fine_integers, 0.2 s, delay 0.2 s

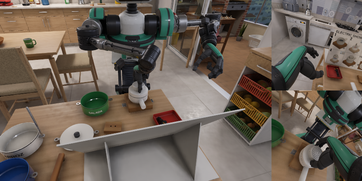R 466 -6 108, -2 0 -100, -100 -6 2, 52, tips 16 13 124, 23 80 125, 6 80 125, -10 40 65, -21 39 59. L 519 263 201, 40 -63 -67, -84 -55 1, 57, tips 15 -11 124, 24 -83 125, 6 -83 125, -10 -41 65, -21 -39 59. Base. Camera 1049 -89 508, -80 10 -59, 11 99 2
46637,-589,10831,22769,-21368,-220,5240,1561,1265,12443,2349,7990,12525,613,8020,12538,-977,4043,6540,-2142,3893,5945,51852,26342,20109,22514,-12143,9951,5711,1526,-1060,12419,2381,-8262,12528,575,-8280,12514,-974,-4068,6541,-2110,-3885,5937,0,0,0

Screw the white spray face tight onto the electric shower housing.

46549,-642,10753,20118,-23820,-69,3512,1765,5198,11337,2189,5778,12125,621,6042,11994,-972,4038,6015,-1988,3895,5421,51846,26340,20114,22518,-12141,9942,5691,1532,-1018,12421,2377,-8237,12530,572,-8295,12516,-979,-4074,6524,-2079,-3917,5904,-5,6,4
